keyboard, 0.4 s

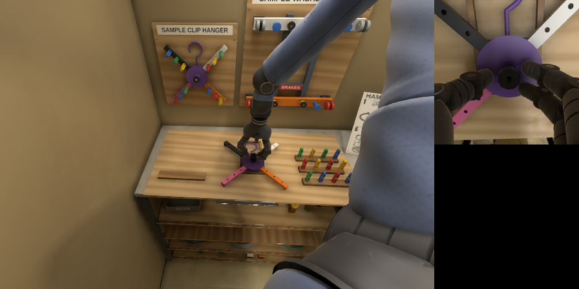R 158 643 640, 0 100 1, 99 1 -17, 34, tips 0 -29 177, 15 28 178, -15 28 178. Base. Head -32 41. Camera 1544, 0 67 74, 100 1 0

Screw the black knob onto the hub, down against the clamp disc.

> s2 q44 x1
